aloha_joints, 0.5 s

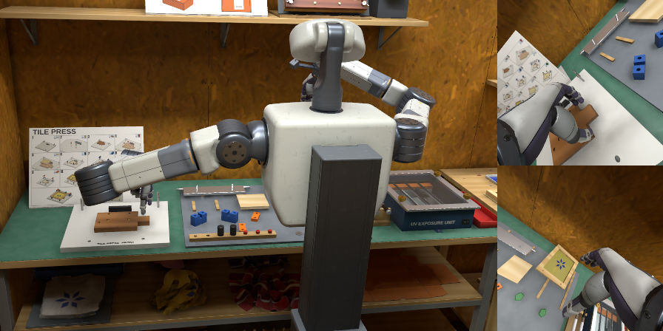R joints 91 33 -67 97 -119 94 -124, 612 -125 406, 0 0 -100, 100 0 0, 96, tips 15 -12 123, 21 106 124, 4 106 125, -13 107 122, -28 104 102. L joints 5 73 -20 101 64 -44 9, 505 449 97, 0 2 -100, -99 17 1, 56, tips 15 -10 124, 23 -80 125, 6 -83 125, -10 -40 66, -21 -39 60. Torso joints 820. Base. Camera -1131 400 869, 92 -17 -36, -17 -99 4
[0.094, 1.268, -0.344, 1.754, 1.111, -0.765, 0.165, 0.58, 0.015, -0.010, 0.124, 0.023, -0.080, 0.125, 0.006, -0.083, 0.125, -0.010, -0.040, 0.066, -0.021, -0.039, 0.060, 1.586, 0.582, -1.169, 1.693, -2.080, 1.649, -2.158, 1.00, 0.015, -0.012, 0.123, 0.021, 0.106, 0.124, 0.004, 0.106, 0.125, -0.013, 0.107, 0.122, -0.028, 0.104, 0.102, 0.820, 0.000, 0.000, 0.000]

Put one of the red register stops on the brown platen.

[0.097, 1.189, -0.389, 2.058, 0.868, -0.907, 0.381, 0.26, 0.015, -0.028, 0.124, 0.023, -0.065, 0.126, 0.006, -0.067, 0.125, -0.010, -0.040, 0.067, -0.021, -0.039, 0.059, 1.586, 0.581, -1.169, 1.692, -2.081, 1.648, -2.158, 1.00, 0.015, -0.012, 0.123, 0.021, 0.106, 0.124, 0.004, 0.106, 0.125, -0.013, 0.107, 0.122, -0.028, 0.104, 0.102, 0.820, 0.000, 0.000, 0.000]
